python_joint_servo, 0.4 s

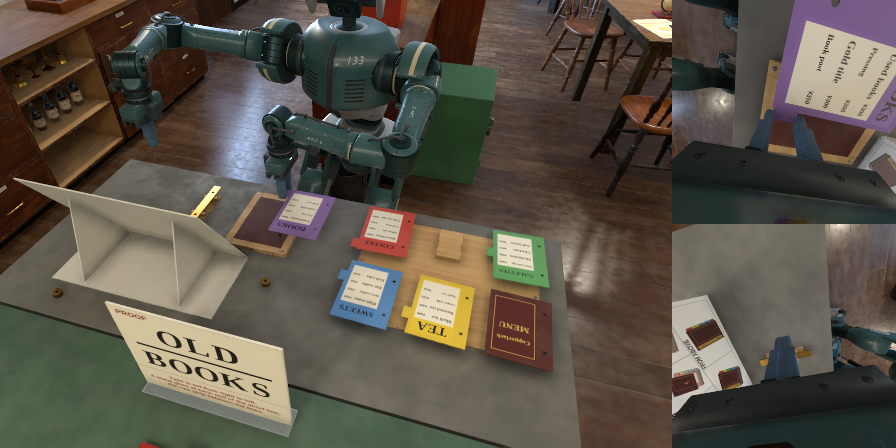R joints 114 63 -107 93 -79 95 -70, 467 -370 173, -1 0 -100, -99 -14 1, 0. L joints 81 11 -84 101 81 -96 8, 378 -27 62, 0 1 -100, 99 15 1, 29. Torso joints 341. Base. Camera 1203 509 820, -67 -31 -67, -42 91 1
right.servo_j([1.996, 1.096, -1.861, 1.617, -1.373, 1.659, -1.215])
right.gripper.move(0.000)
left.servo_j([1.405, 0.195, -1.471, 1.770, 1.420, -1.679, 0.136])
left.gripper.move(0.029)
torso.move(0.341)
base.move(0.000, 0.000, 0.000)

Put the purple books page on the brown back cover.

left.servo_j([1.407, -0.062, -1.481, 1.474, 1.387, -1.660, 0.093])
left.gripper.move(0.000)
